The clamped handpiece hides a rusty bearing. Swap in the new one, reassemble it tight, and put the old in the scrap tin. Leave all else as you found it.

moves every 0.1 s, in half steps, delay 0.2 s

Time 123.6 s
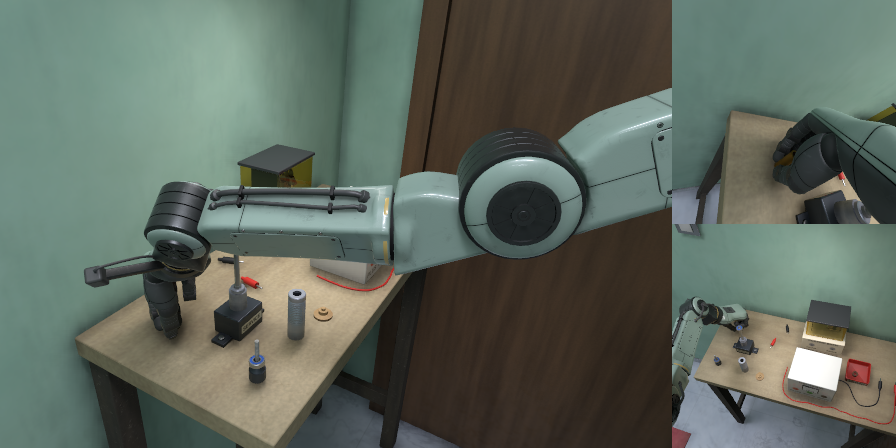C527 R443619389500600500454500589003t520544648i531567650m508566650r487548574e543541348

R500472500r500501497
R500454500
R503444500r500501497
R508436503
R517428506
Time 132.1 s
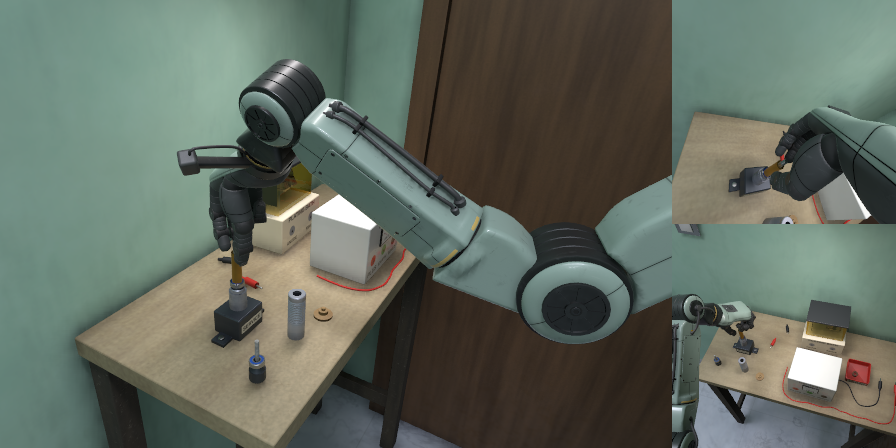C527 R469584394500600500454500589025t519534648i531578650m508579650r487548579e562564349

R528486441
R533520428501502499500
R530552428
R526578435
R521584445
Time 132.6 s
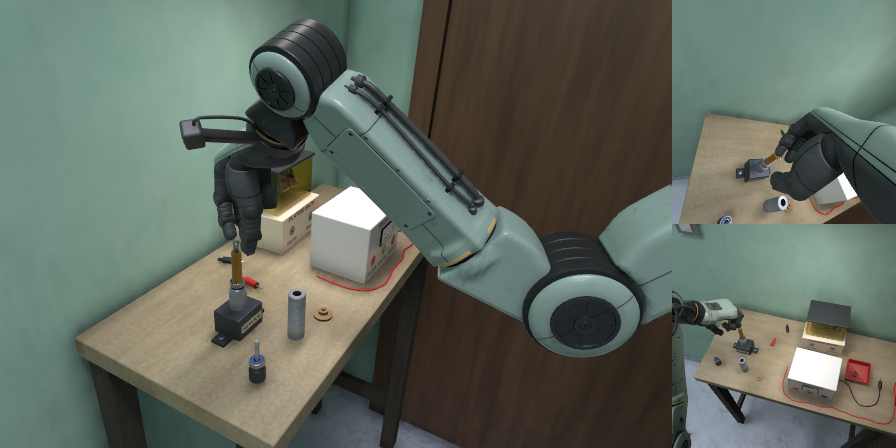C527 R474576385499600500454500589025t519534648i531578650m508579650r487548579e564567344

R516576456
R511560466
R507536479
R504518490
hold
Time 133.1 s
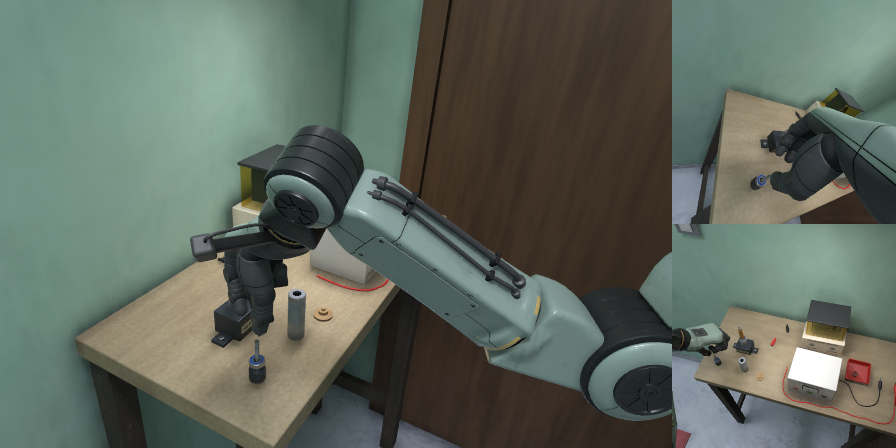C527 R480597368500600501454500589025t519534648i531578650m508579650r487548579e575576336

hold
hold
hold
hold
R503520500
R503540500
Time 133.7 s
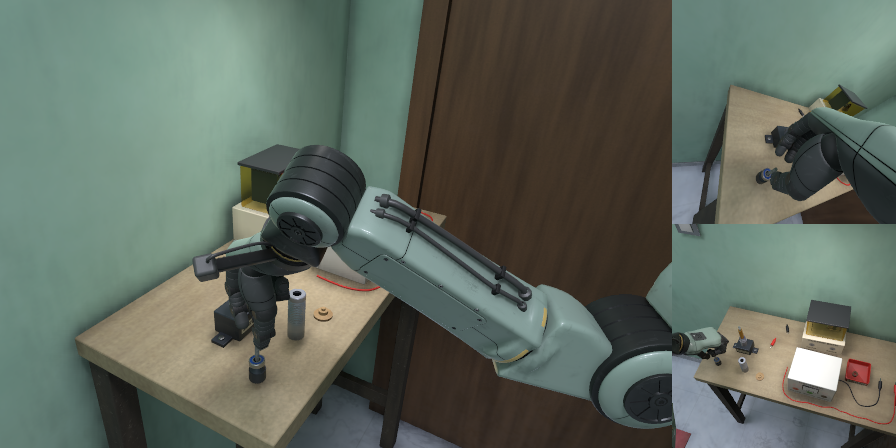C527 R480600367500600500454500589025t519534648i531578650m508579650r487548579e576577335

R503554500
R500554500
R500542500
R500522500
hold
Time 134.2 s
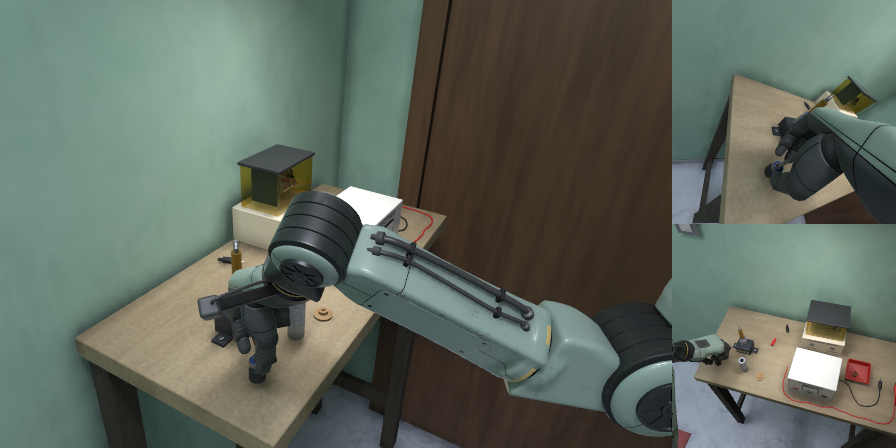C527 R481610367500600500454500589025t519534648i531578650m508579650r487548579e580579335

hold
R500500500
hold
hold
hold
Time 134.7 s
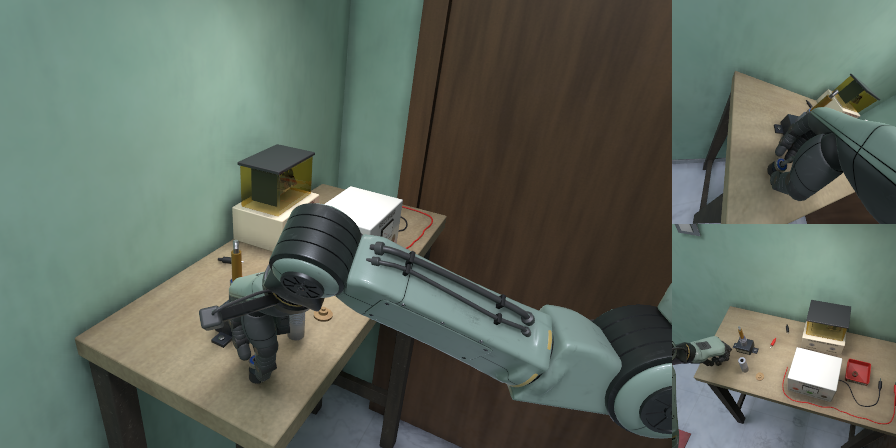C527 R481613367500600500454500589025t519534648i531578650m508579650r487548579e581579335

Rt500502500i500497500m500497500
Rt500503500i500496500m500495500
Ri500496500
Rt500503500i500496500m500495500
Rt500503500i500496500m500495500
Rt500503500i500495500m500495500
Rt500499500i500499500m500499500
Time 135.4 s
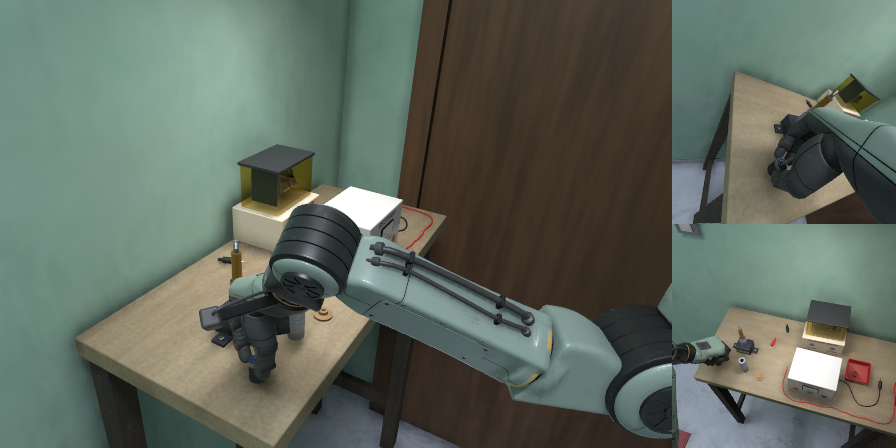C527 R481613367500600500454500589017t520537648i531574650m508573650r487548579e581580335

Rt500506499i499498499m500498499r500500499
Rt501512496i499496498m500496497r500500496
Rt502516495i499494498m499494497
Rr500500496
Rt501514496i499493498m499493497r500500497
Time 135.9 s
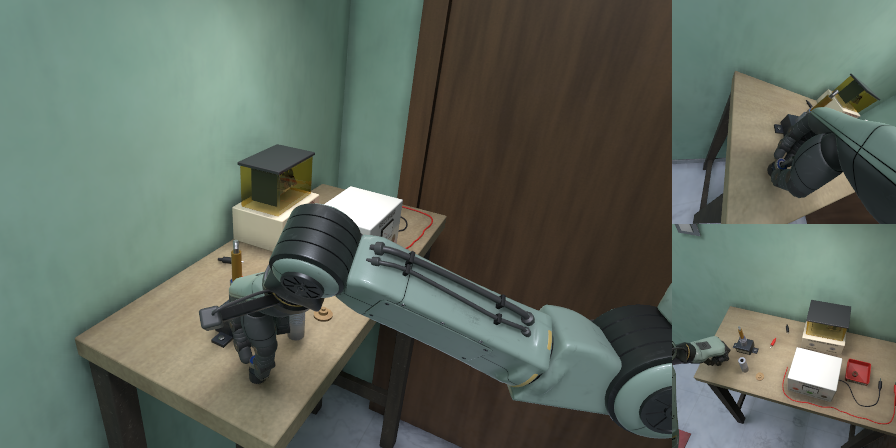C527 R481613367500600500454500589013t520539648i531572650m508571649r487548577e581579335

Rr500500497
Ri499492497r500500497
Rr500501497
R500490500
R500474500i498494498r500501497
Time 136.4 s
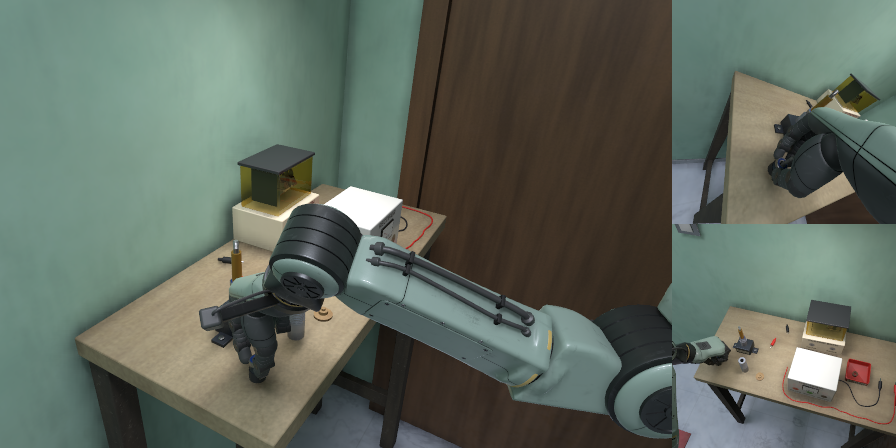C527 R481613367500600500454500589012t520540648i531571649m507571649r487549572e581580335

R500458500
R500450500
R499448501r500501498
R499450504t500508498i499496499m501495498
R494448514r499502499
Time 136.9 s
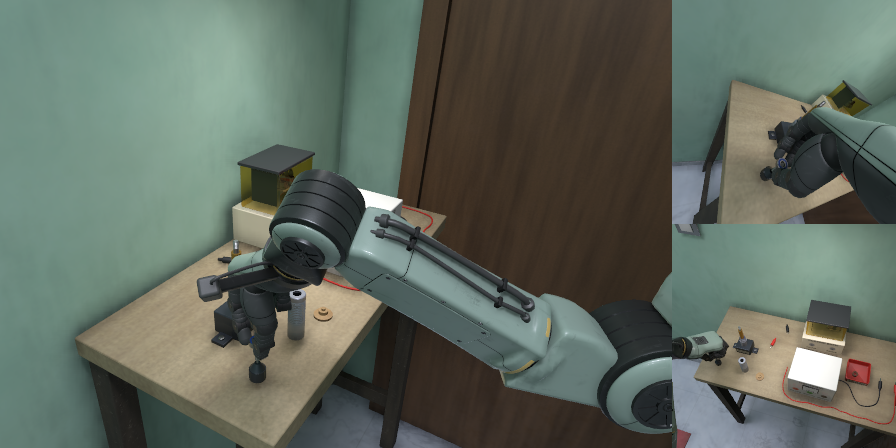C527 R481604367500600500454500589012t520540648i531571649m507571649r487550569e579578335

R489442528
R484436544t501509498
R479428555
R476428558t501511497
R477434554
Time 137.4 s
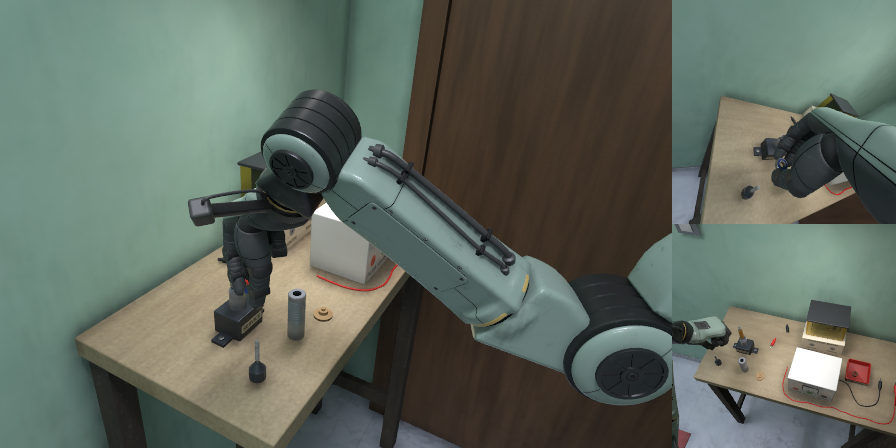C527 R478589373500600500454500589013t519539648i531571650m509571649r486552567e571573338

R480454548i499495499
R483482542
R482508538t501511497i499494498m499494498
R480526540t501512497
R483528534
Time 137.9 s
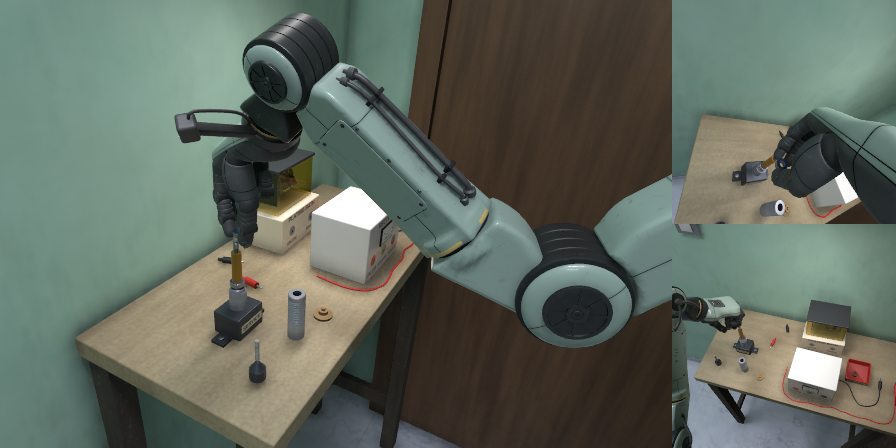C527 R472576388501600500454500589013t520539648i531571650m509571649r486552568e561564346

R490518521t501514496i499494498m500493497
R496508510
hold
hold
hold
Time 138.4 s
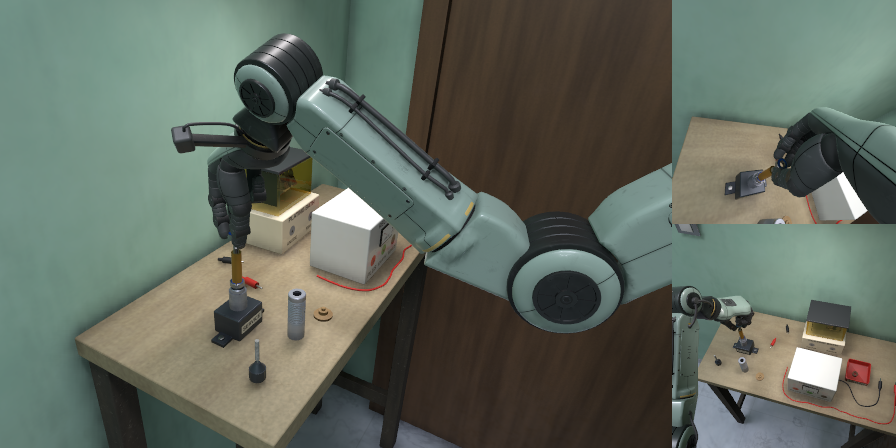C527 R469581395500600500454500589012t520539648i531571650m508571650r486552568e560562350

R500502500
R500504500
R501508499
R500510497
R499512499499498501500
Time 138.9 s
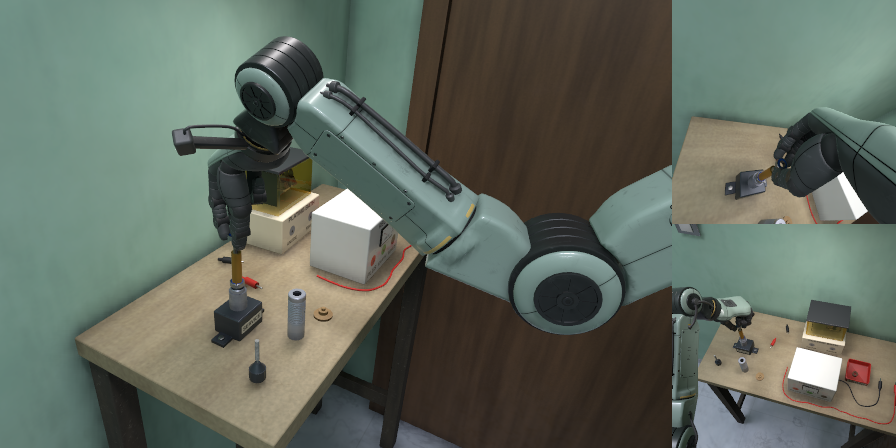C527 R469581395500600500454500589012t520539648i531571650m508571650r486552568e561562349

R500510500
R501510501500500500500
R500510500
R500510500
R500500500
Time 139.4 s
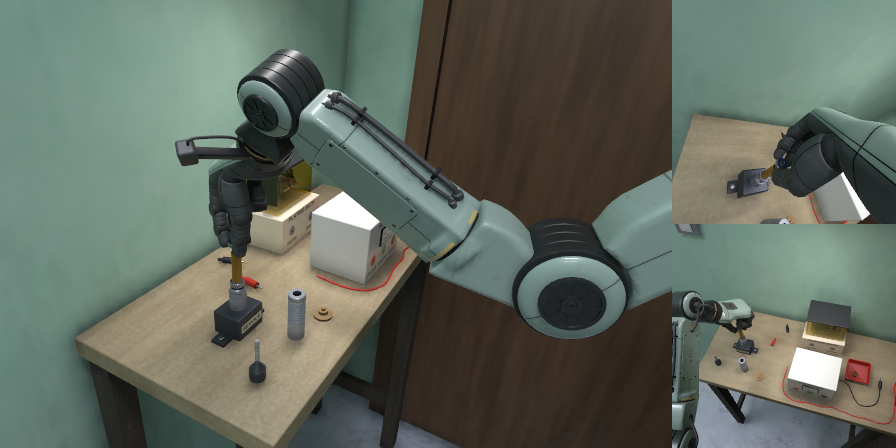C527 R469584395500600500454500589012t520539648i531571650m508571649r486552568e562564349

hold
hold
hold
hold
hold
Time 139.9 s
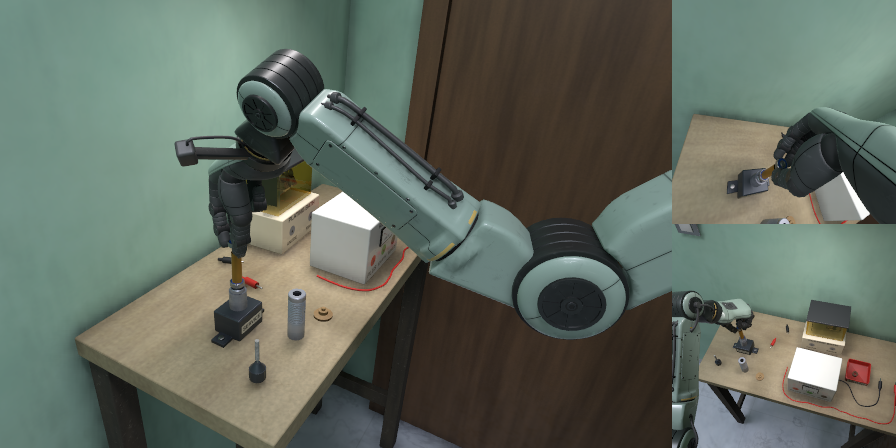C527 R469584395500600500454500589012t520540648i531571650m508571650r486552568e562564349

R500492500
R500484500
R500482500
R500480500
hold
Ri499497499
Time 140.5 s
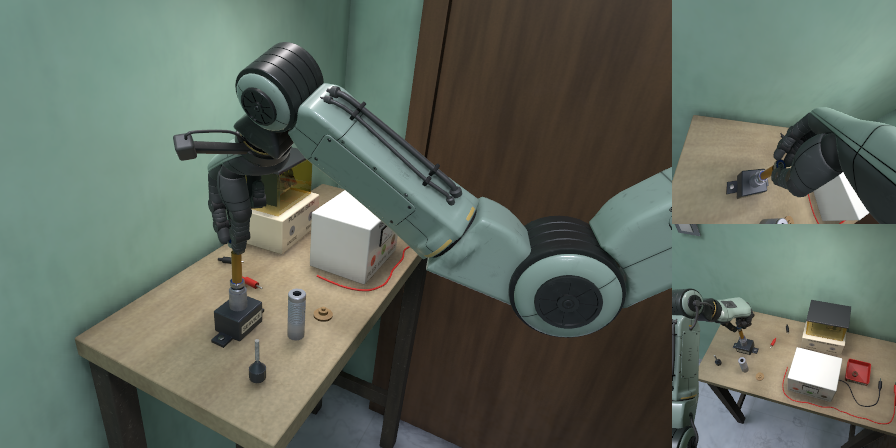C527 R469582395500600500454500589009t520542648i531569649m508570650r486552568e561563349

Rm499495498
hold
Rm500496499
hold
R500500500500500500500
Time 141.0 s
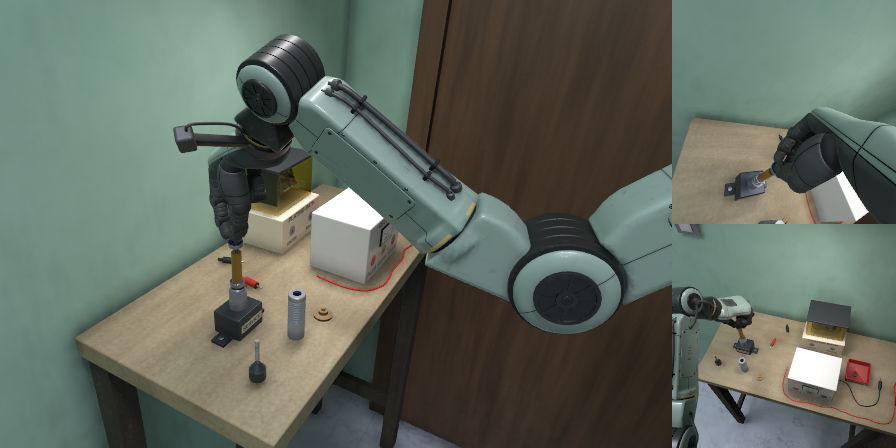C527 R469581395500600500454500589000t520552645i529565648m507567648r486552568e561562350

hold
Ri500499500m500498499
Rt501504499i500497499m500497499
hold
Rt500502500i500497500m500498500r500500499
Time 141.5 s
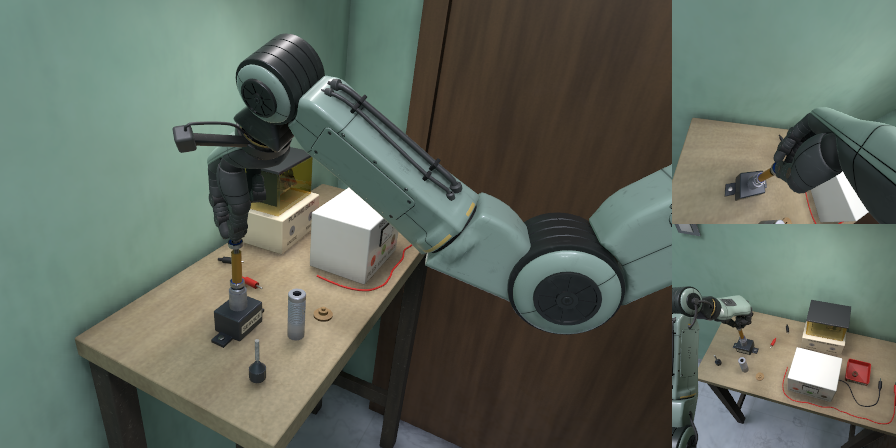C527 R469580395499600500454500589000t520551645i529565648m508564648r486552568e561562350

Rt500495502i500501501m500502501r500501497
Rt499492503i501504502m500502502r501497512
Rt499496503i501500501m500499502
Ri501498501
Rt500500501i500498500m500501501
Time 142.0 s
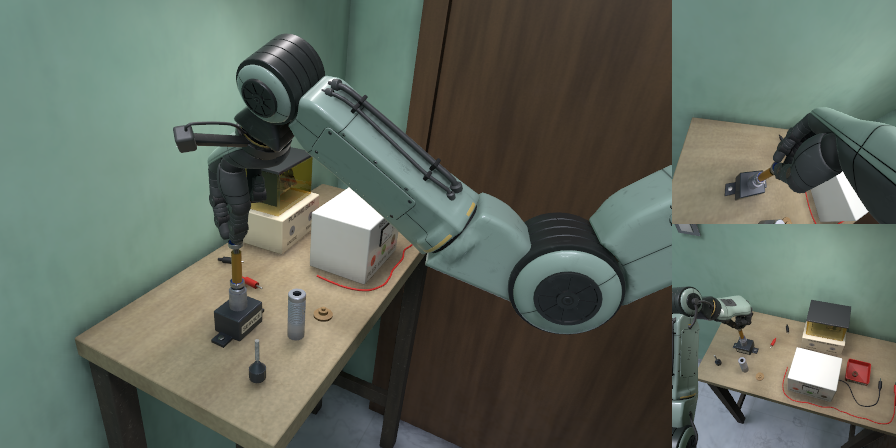C527 R469580395500600500454500589000t520546647i530567649m508564648r486550572e561562350

R501502499503500500500i500501500m500505501r500500501
R504500496508500503500m500507501
R504500496507500504500m500507501
R504500499m500505501
hold
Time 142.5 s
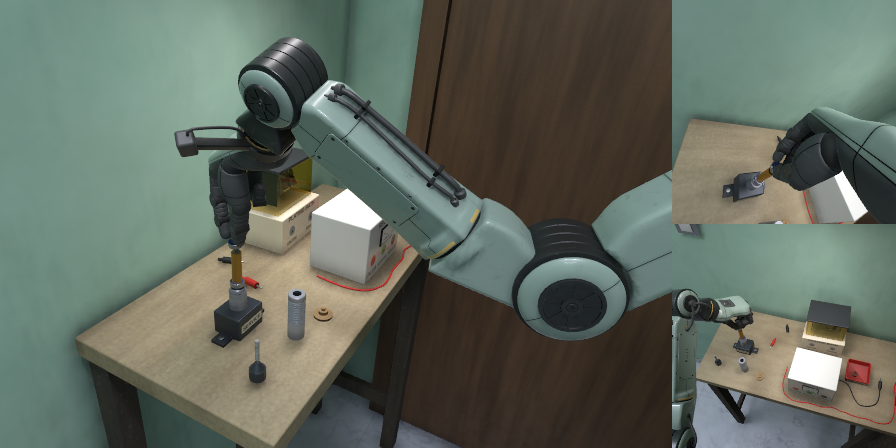C527 R469580395499600503454497589001t519546649i531566650m508565649r487549579e562563349

Rm500499500
Rm500498500
R500504500m500497500
R500510500
R500516500
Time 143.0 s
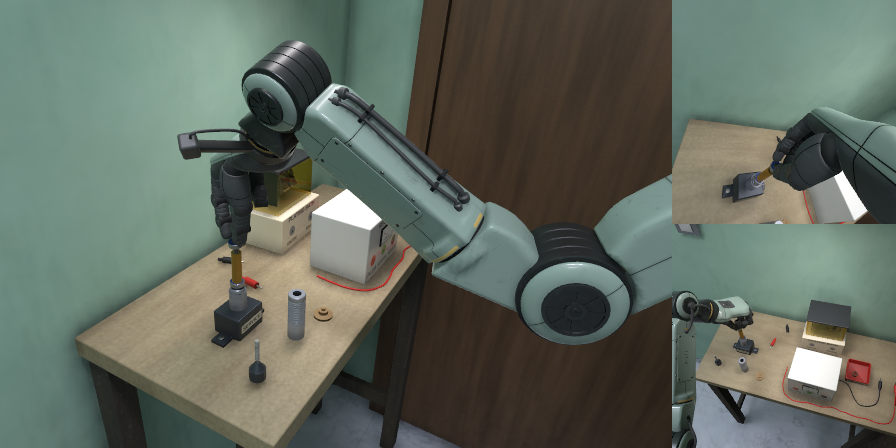C527 R469580395498600504454495589003t519546649i531567650m508568650r487549579e562564348

R500520500
R500526500m500499499
R500532500
R500534500500500497500
R500534500i500501501m500498499
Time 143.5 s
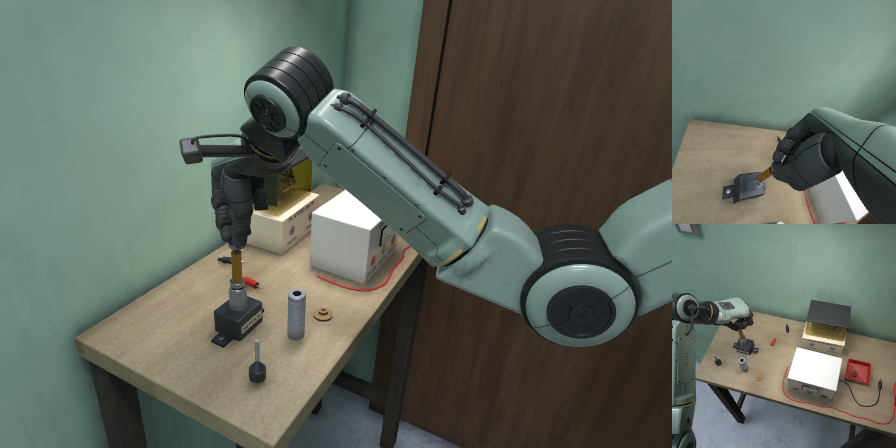C527 R469581395496600505454494589002t519546649i531566650m508568650r487549579e563565348

Rt500499500i500502501
hold
Rt501499500m501497499
R500532500
R500538500
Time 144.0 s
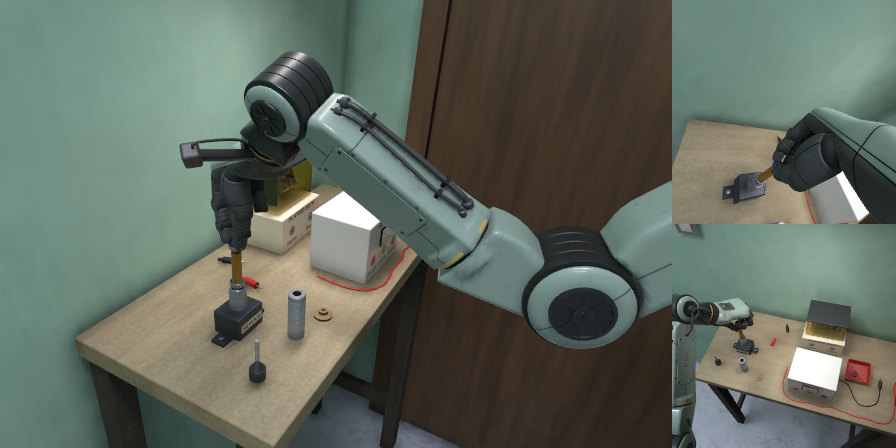C527 R469582395496600505454494589003t519545648i531566650m508568650r487549579e563565348

R501542499m500496499
R501548499i499501500m499496499
R500554500t501501500i499498499
R500558500t502504499i499494498m499496498r500500498
Rt502505499i499493498m500495498r500500496
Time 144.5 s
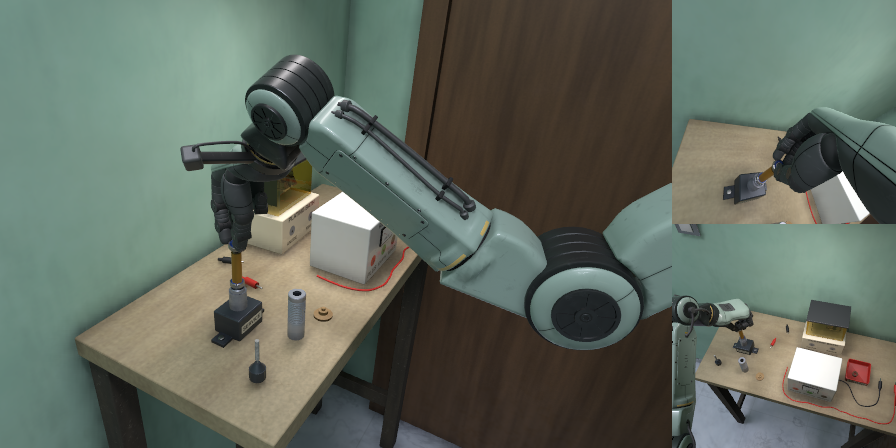C527 R469583395496600505454493589004t518546648i531570651m509569650r487549579e564566348

R501558501t502505499
R500558503t502506499i498492498m500494498r500500496
Rt502507499m499493498r500501497
Ri498491497m499493497
R500546503497500494500t502505499i498493497m500494497
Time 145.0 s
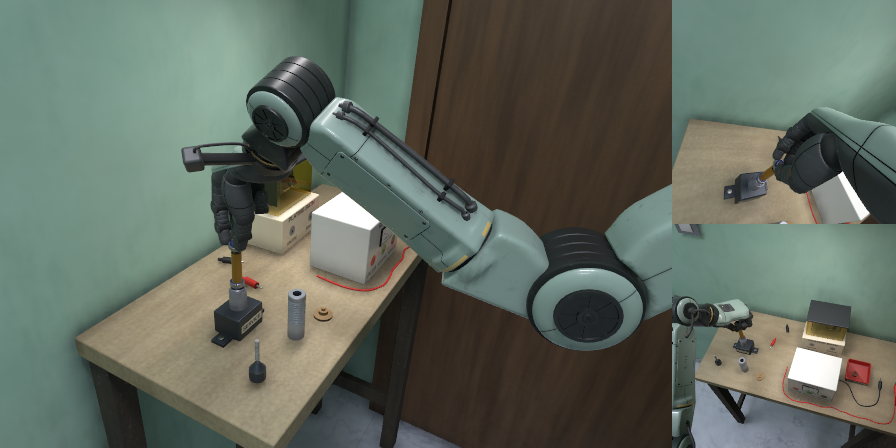C527 R469583394495600505454493589003t518547647i532570651m508569650r487549575e564566348

R500526503496500493500t502499500i498498498m500499498r500499503
R499504504494500494500t502492502i499503499m500504500r500499506
R500478503494500494500t501491502i499505500m500506501r500499506
R501466501496500496500t502490502i500505500m500506501
R501468499t501494500i500503500m500503500
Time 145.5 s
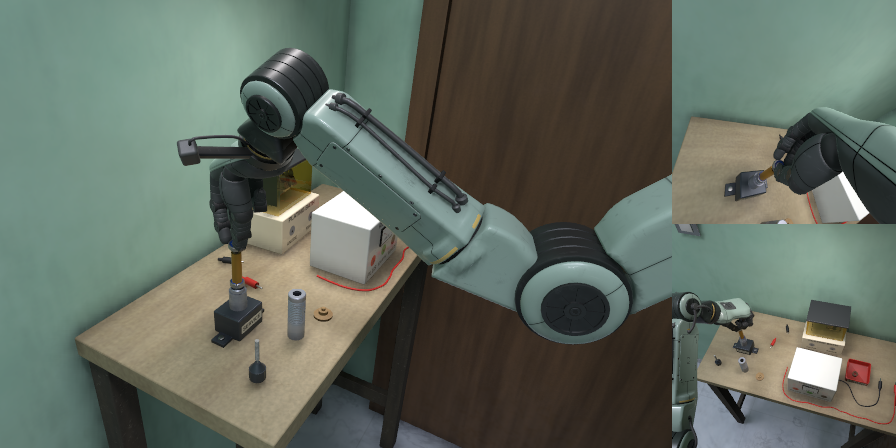C527 R469583395498600502454497589006t518545647i531571650m508570649r487549576e562565349

R501484499t500498500
hold
hold
Rt500501500
hold
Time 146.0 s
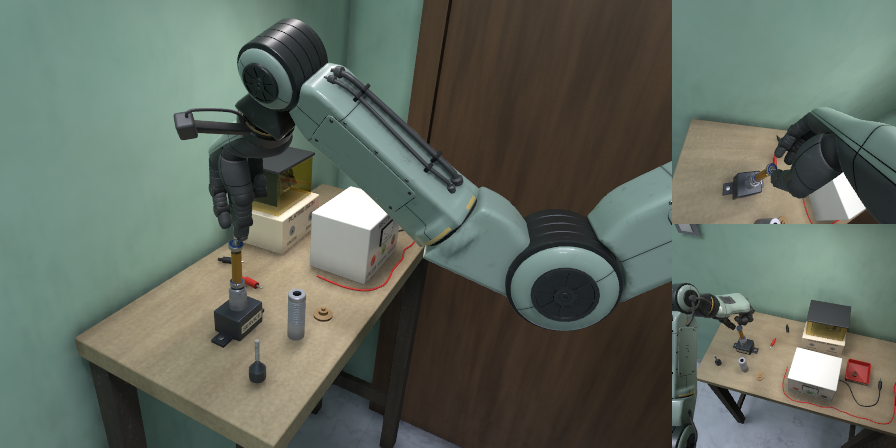C527 R469577395500600501454500589019t520537649i531575650m508575650r487548580e560562350

hold
hold
R500502500
R500508500t500504500i500496500m500496500
R500514497t500505500i500495500m500495500
R500516497497500500500t500505500i500495500
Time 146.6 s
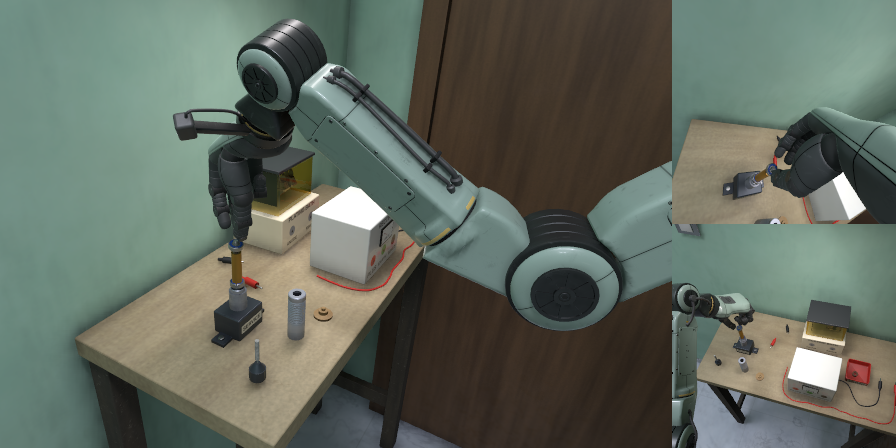C527 R469577395500600501454500589018t520537649i531575650m508575650r487548580e560562350

R500514497t500505500i500495500m500495500
R500508500t500504499i500498499m500498499
Rt501513496i499494498m500494498r500500498
Rt500501500i500499500m500498500r499500500
Rt500507498i499497499m500497499r500500499
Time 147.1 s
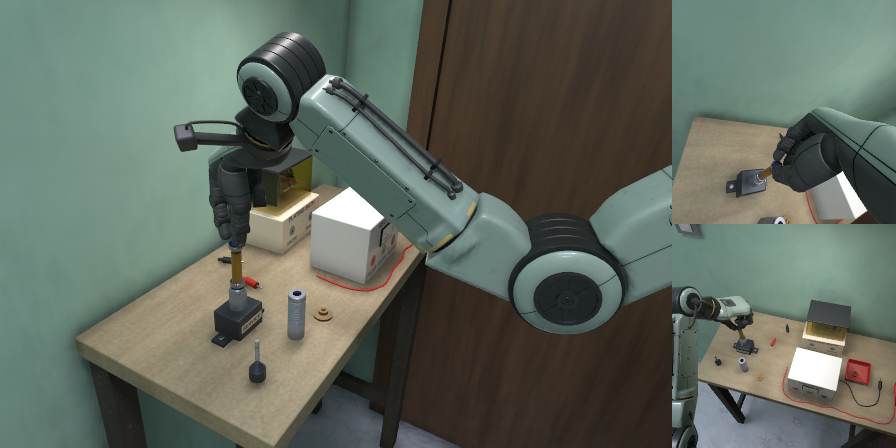C527 R469580394500600499454501589005t520544649i531568650m508568650r487548580e561562350

Rt501512495i499494498m500494497r500500497
Rt500497501i500501501m500501501r500500501
Rt500502500i500499500m500499500r500500499
R501504499t500496501i500501500m500502501r500500497
R501510499t500495502i500501501m500502501r500500501
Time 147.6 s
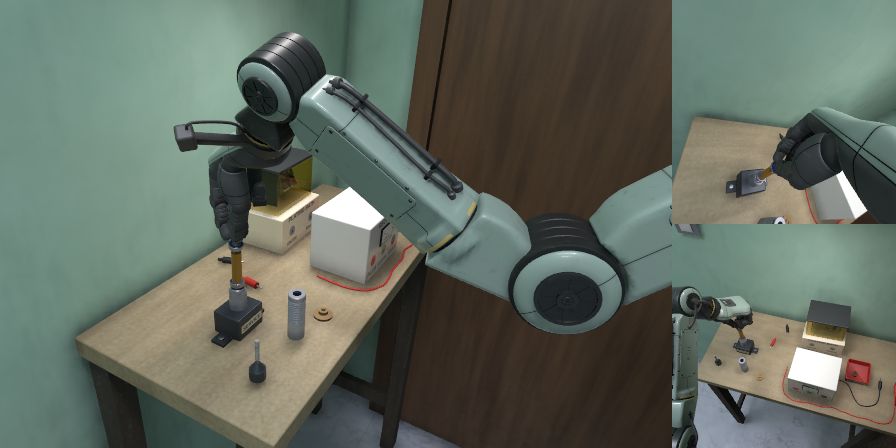C527 R469580394500600499454501589000t520553646i530565649m508564648r487548577e561562350

R500512500
R500514500r500500504
Ri501503501
Ri501503501
Ri501504501
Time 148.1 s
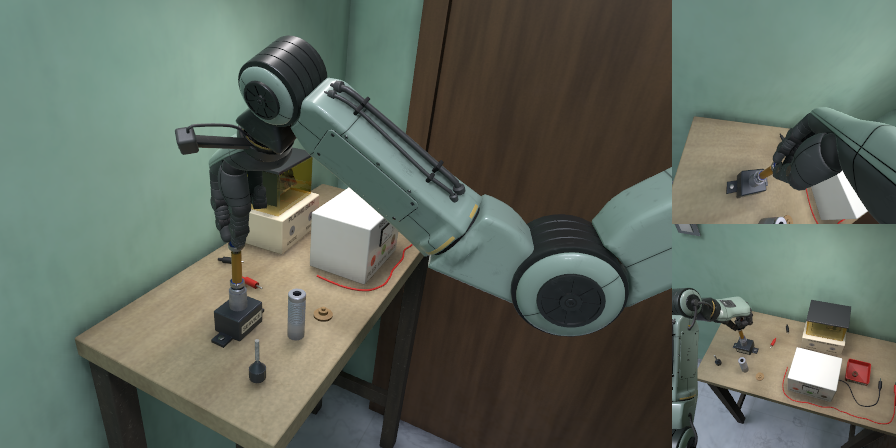C527 R469581394499600500454500589001t520546649i530565650m508567650r486548579e561563349

hold
Ri501505502
hold
Ri502505502
Ri502506501
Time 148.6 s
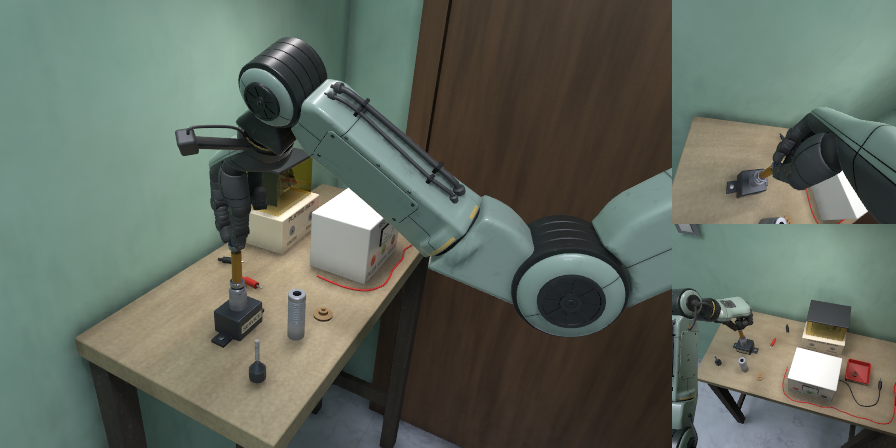C527 R469581394499600500454500589001t520545649i530565649m508567649r486548580e561563349

Rm501501501
R500506500i501506501
R497500500i500501500
R497504500i499497499
R499512499m500502501
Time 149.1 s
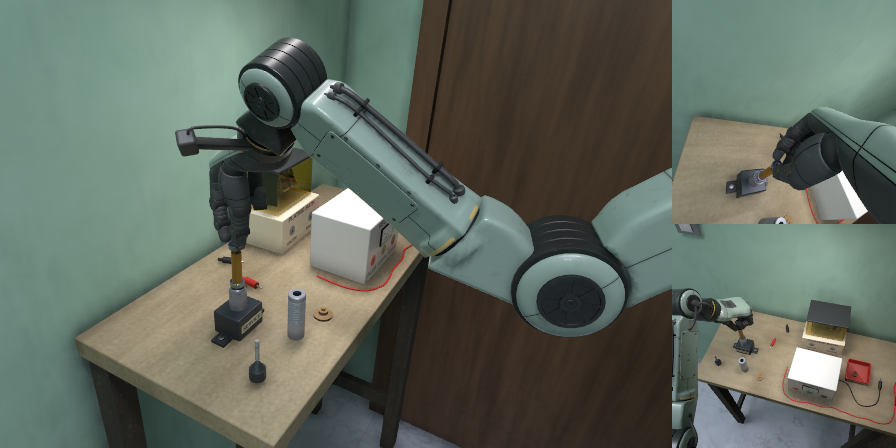C527 R469581394500600500454500589003t520545649i532570651m508566649r486548580e561563349

R500520500
R501526499m500503502
R501530499
R500534497i500499500m500504503
R500534497t500500499m500505503
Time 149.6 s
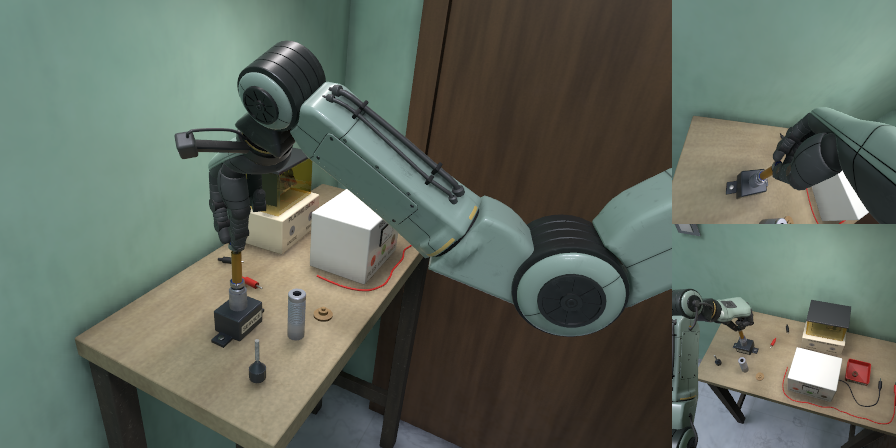C527 R469582395499600500454500589002t520545649i531568650m508565648r486548580e561563349

Rm500506504
Rt500501499i499499500
hold
Rt501506499i499498499m500503502r500500499
Ri499497499m500502502r500500497
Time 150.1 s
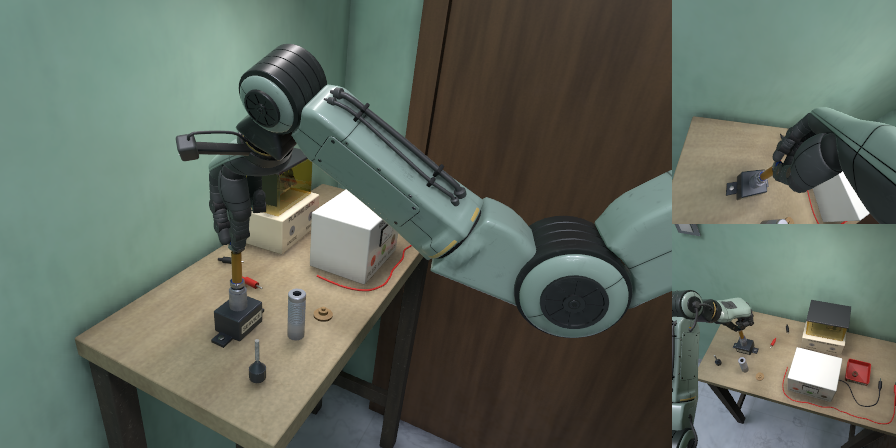C527 R469582395499600500454499589002t519544648i531567650m508564647r486548580e562563349

R500530497t501506499r500500496
R501518499
R501506499i500497499r500501497
R501498499m500502502
R503492497t501505498i500496499r500501498
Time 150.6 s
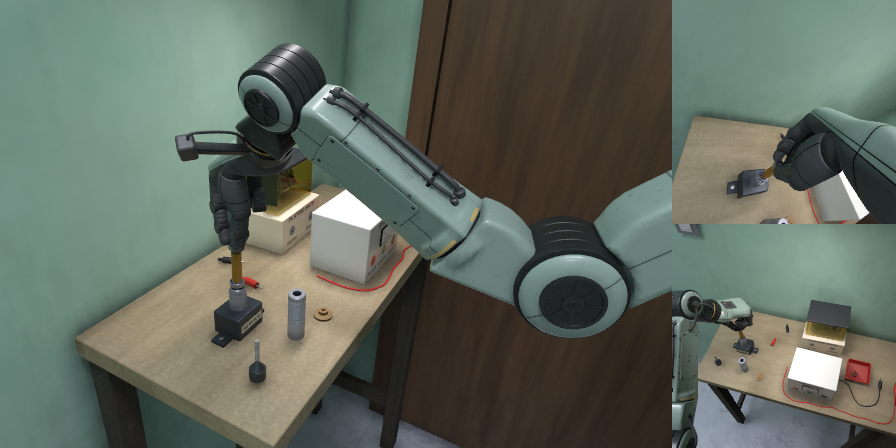C527 R469582394499600500454500589000t519547648i530568650m507564647r486548576e561563349

R503492500
Rt500503499m500499499r500500499
Rt500502499i499497499r500500498
R500500500t500501500i499498499m500499500
Rt500502500
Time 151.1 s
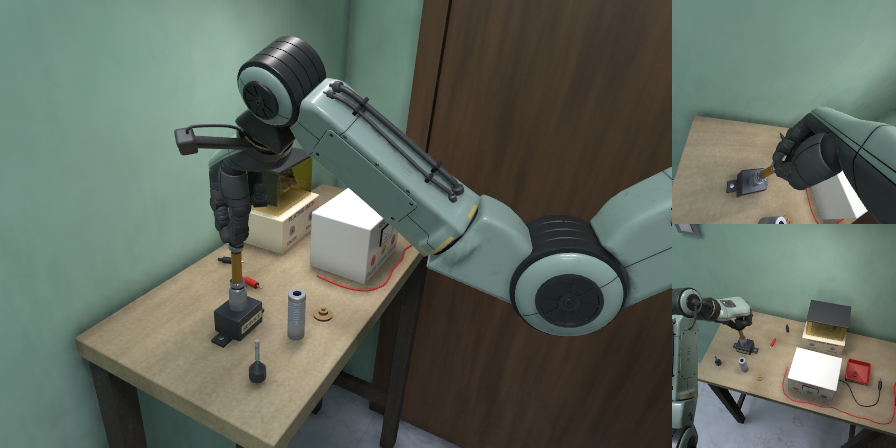C527 R469581394500600499454501589000t520551647i531565649m507565648r486550574e561563349

Rt499494502i500503501m501502502r500500502
Ri501503501r500499507
hold
Rm500501500r500499505
hold
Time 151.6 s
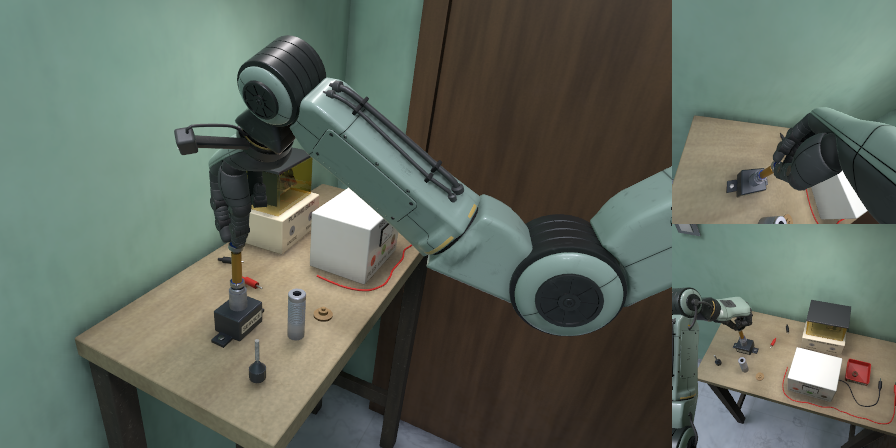C527 R469581394500600499454501589001t519547648i531567650m508566650r487549576e561563349

Rr500500501
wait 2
R500502500
R501504501
R501510501
R500512500
R501518499
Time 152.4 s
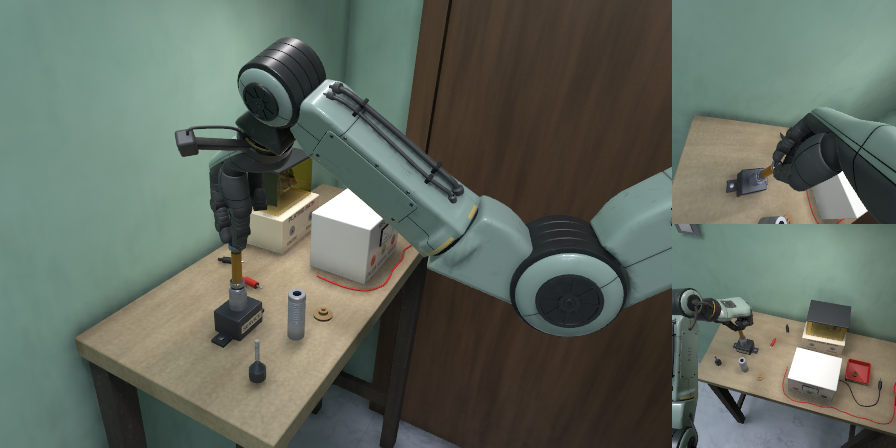C527 R469582394500600499454501589002t519546648i531567650m508567650r486548580e561563349

R501526499i499500500
R501532499m500502502
R500538497500500497500t501500500m500503503
R501546496m500504503
R501552496m501505504
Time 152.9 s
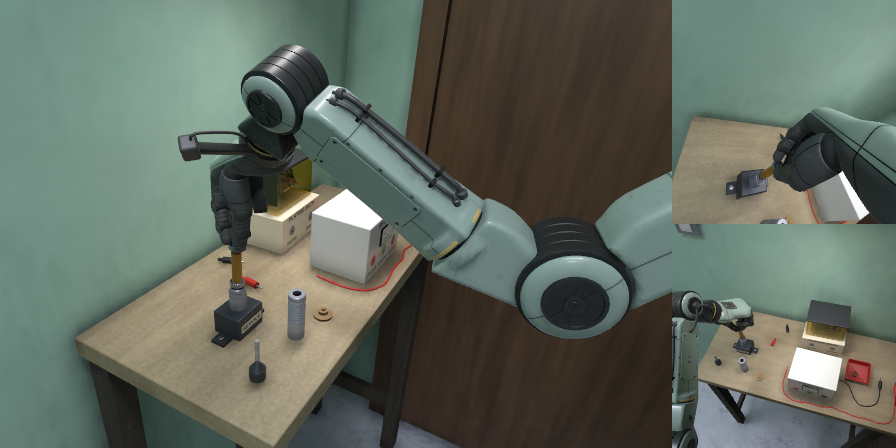C527 R469582395498600500454499589001t519545649i530567650m508564648r486548580e562564349

R503550497m501506504
Ri500499500m501507505
R501548496i500498500m501508506
Rm501509507
Ri500497499m501510507
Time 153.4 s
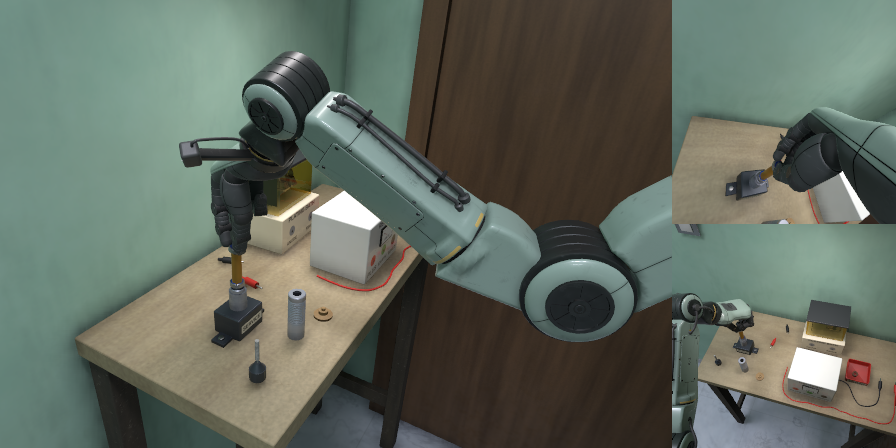C527 R469584395498600501454498589002t519545648i531569650m508563647r486548580e563564349

Rt502501501m501511508
Ri499496499m501512508
R501550496m501513508
R501556496i499496499m501514508
R501558496t501501500m501515509
Rt501501499m501516509
R501548496i499495498m501517509
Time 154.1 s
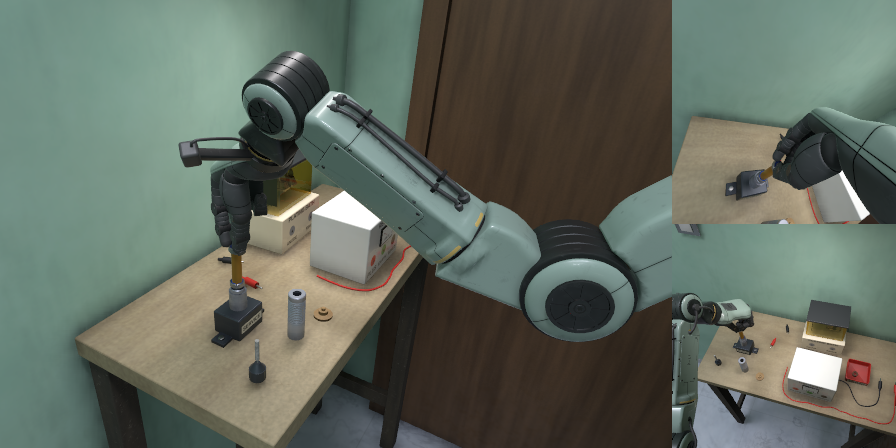C527 R469584395498600502454498589001t519545649i531568651m508563647r486548580e562564349

R501536496m501518510
R501520496i498495498m501519510
R501504496m502520510
R501498499
R501496499m502518506
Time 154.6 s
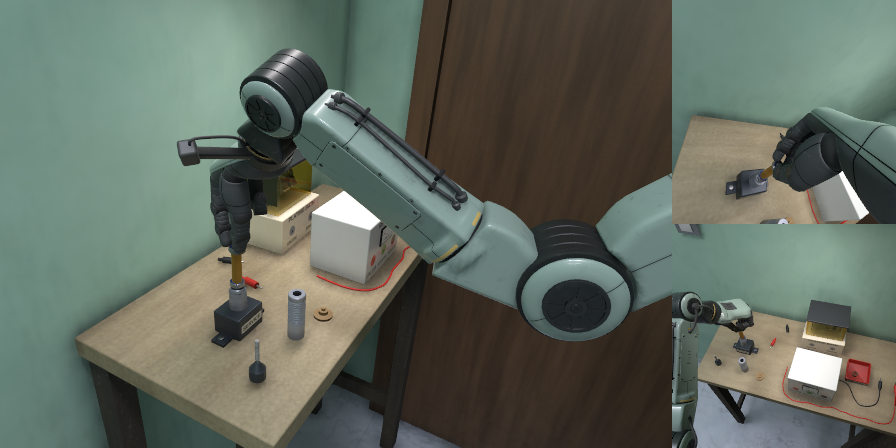C527 R469583394499600501454499589001t520545649i531567650m508564649r486548580e562564349

R500500500t499500500m501514504
Rm499495497
Rm499486494
Ri501501500m499486493
Ri501501501m499492496
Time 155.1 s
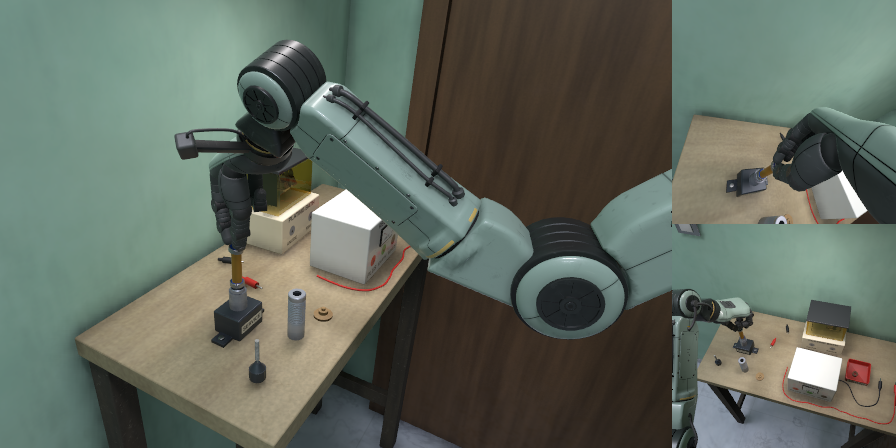C527 R469582394500600500454500589008t520546648i529563649m509582657r486548580e561563349

Ri501502501
R500500500
R500502500i501502500
R500506500
R500510500i500502500
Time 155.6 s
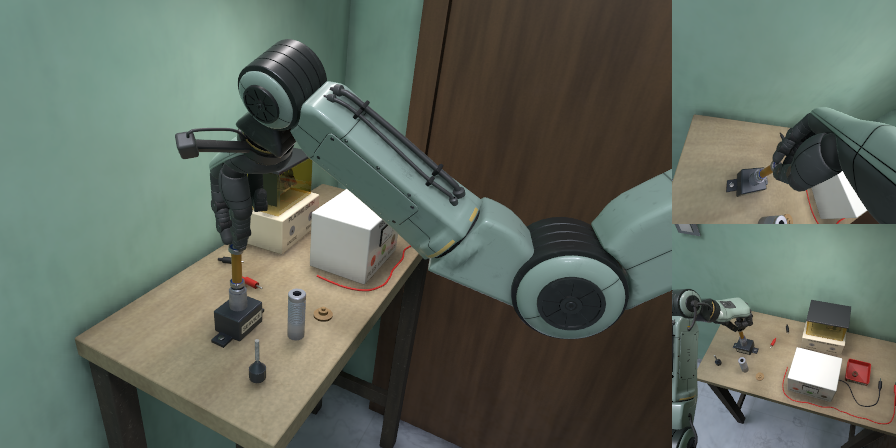C527 R470582394500600500454500589001t519546648i531565650m508567650r486548580e562563349

R500512500
R500518500i500502501
R501522499
R501526499i500503502
R501532499
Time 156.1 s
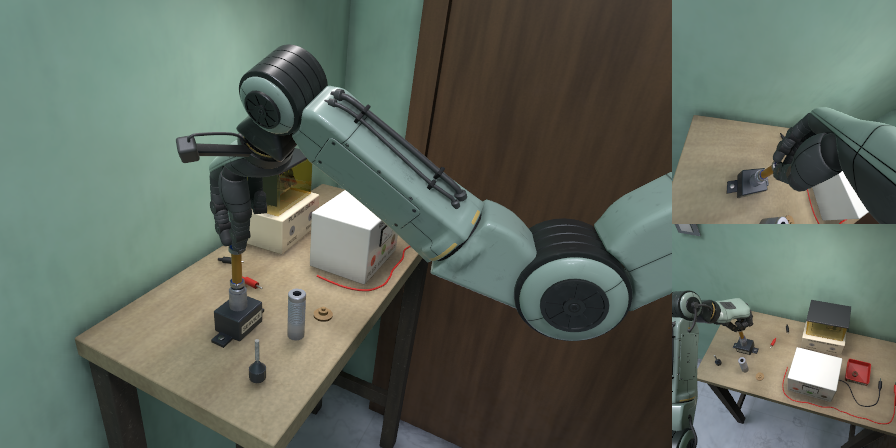C527 R469583394499600501454499589001t519546648i531565649m508567650r486548580e562564349

R501536499m501500500
R503542497i501504502m501501501
R503544497t501500500i501505502
R503544497
Ri502507502
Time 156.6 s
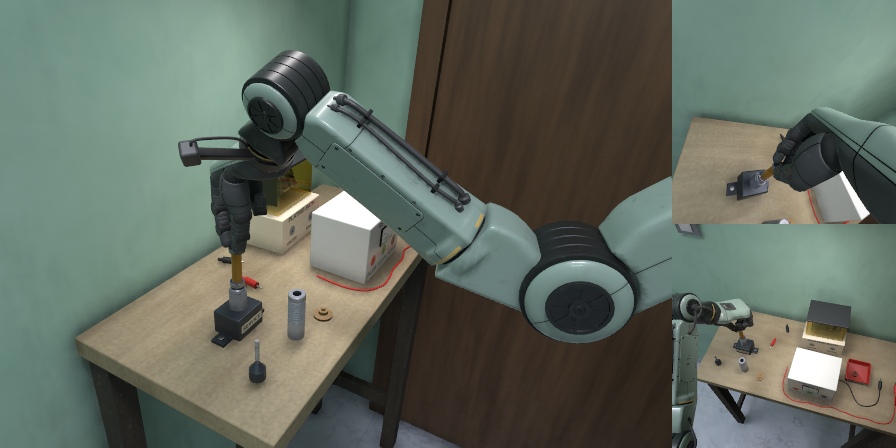C527 R469583394497600502454497589001t519545649i530564649m508566649r486548580e563564349

hold
Ri502508502m500502502
R503544497m500503502
Ri502509502
R503544497499500496500i502509503m500503503
R504544496503500497500i502509503
R503546494504500499500i502510503
R503548494506502500500i502510503m500503503
R504546493507500501500i500498500m500504504
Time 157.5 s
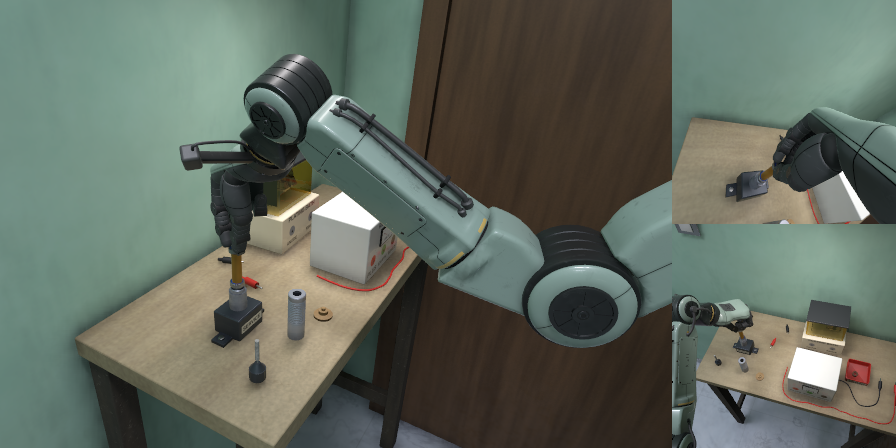C527 R469583394497600503454495589001t519545649i530565649m508566649r486548580e564565348

R504546493508500500500t501502500i499494499m500503503
R503548494508500500500t501506498i498491497m500500501r500500498
R503548497506500500500t501506498r500500496
R503546497501500499500i499496498m500499501
Rr500500496
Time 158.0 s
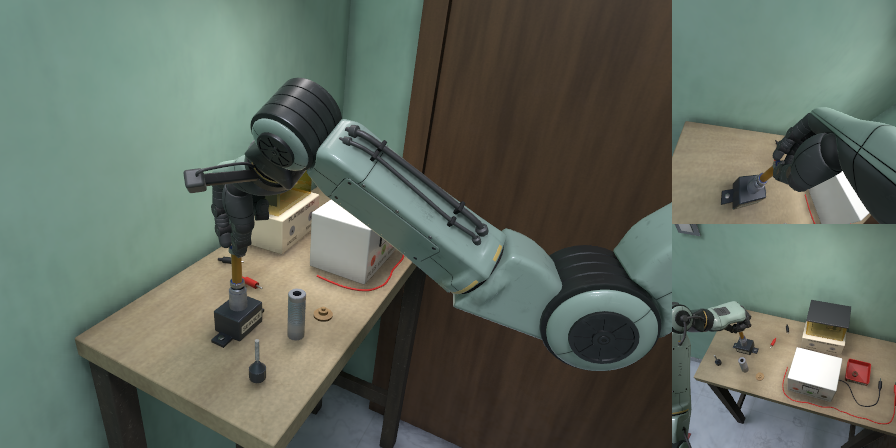C527 R469584393491599515455483587003t519545648i531569651m508567648r486548579e567569344

Rr500501498
hold
hold
R500544500493500490500r500500501
R499544501492502486500
R497544503490502482500
